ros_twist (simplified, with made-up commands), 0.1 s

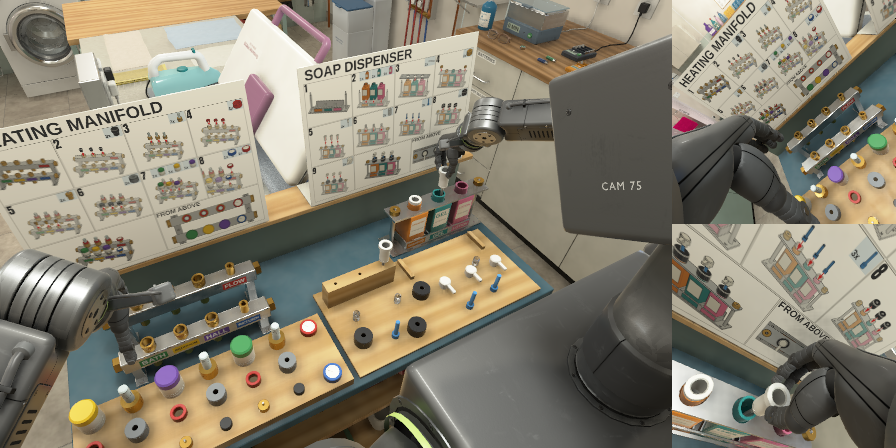R 615 -341 205, -1 0 -100, 97 -26 -1, 22, tips 12 20 104, 21 53 106, 5 56 105, -8 35 48, -18 34 43. L 401 347 332, 0 0 -100, -100 0 0, 81, tips 13 10 103, 18 -89 104, 3 -90 105, -11 -90 102, -24 -88 86. Base. Camera 17 250 794, 64 -33 -69, -45 -89 1

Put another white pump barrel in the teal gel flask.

right_twist: {linear: {x: 0.001, y: 0.004, z: -0.014}, angular: {x: 0.00, y: 0.00, z: 0.00}}
right_gripper: {position: 0.007}
right_thumb: {thumb_x: 0.000, thumb_y: 0.000, thumb_z: 0.000}
right_index: {index_x: 0.000, index_y: 0.000, index_z: 0.000}
right_middle: {middle_x: 0.000, middle_y: 0.000, middle_z: 0.000}
right_ring: {ring_x: 0.000, ring_y: 0.000, ring_z: 0.000}
right_little: {little_x: 0.000, little_y: 0.000, little_z: 0.000}
left_twist: {linear: {x: 0.000, y: 0.000, z: 0.000}, angular: {x: 0.00, y: 0.00, z: 0.00}}
left_gripper: {position: 0.081}
left_thumb: {thumb_x: 0.000, thumb_y: 0.000, thumb_z: 0.000}
left_index: {index_x: 0.000, index_y: 0.000, index_z: 0.000}
left_middle: {middle_x: 0.000, middle_y: 0.000, middle_z: 0.000}
left_ring: {ring_x: 0.000, ring_y: 0.000, ring_z: 0.000}
left_little: {little_x: 0.000, little_y: 0.000, little_z: 0.000}
cmd_vel: {linear: {x: 0.000, y: 0.000}, angular: {z: 0.00}}
